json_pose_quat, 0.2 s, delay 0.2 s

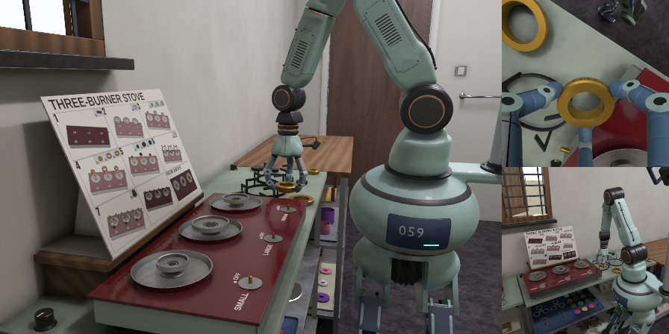R -44 -350 96, 0 -1 -100, 100 0 0, 61, tips 0 -38 146, 34 19 146, -34 19 146. Base. Camera 1058 -166 408, -94 -25 -23, -26 97 0
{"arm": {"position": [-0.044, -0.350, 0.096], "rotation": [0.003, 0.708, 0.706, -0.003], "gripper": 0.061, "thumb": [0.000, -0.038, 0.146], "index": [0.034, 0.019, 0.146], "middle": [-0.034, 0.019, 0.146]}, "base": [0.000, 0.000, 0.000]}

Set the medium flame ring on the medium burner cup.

{"arm": {"position": [0.030, -0.405, 0.130], "rotation": [0.002, 0.708, 0.706, -0.001], "gripper": 0.047, "thumb": [0.000, -0.025, 0.143], "index": [0.018, 0.010, 0.142], "middle": [-0.017, 0.009, 0.141]}}
